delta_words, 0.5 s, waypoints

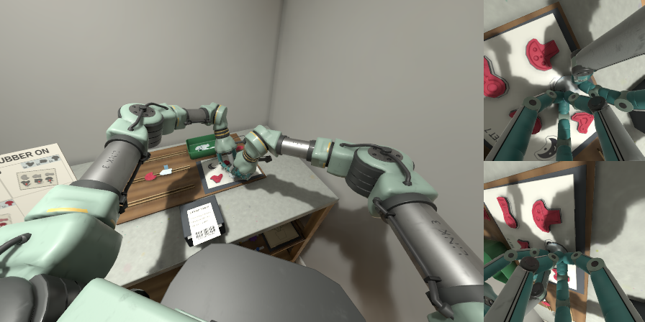R -14 497 464, -29 91 29, -26 21 -94, 0, tips 0 -9 147, 4 3 145, -8 1 147. L -44 504 499, 22 92 -33, 36 -39 -85, 0, tips 0 7 146, 5 -4 145, -6 -4 146. Base. Camera 537, 0 67 74, 100 0 0

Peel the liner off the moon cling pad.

R left 6 down 1 away 8 tipright 1t500504498i498497499m505499497 L right 0 open 32t500475483i471518474m528517474 B500500500
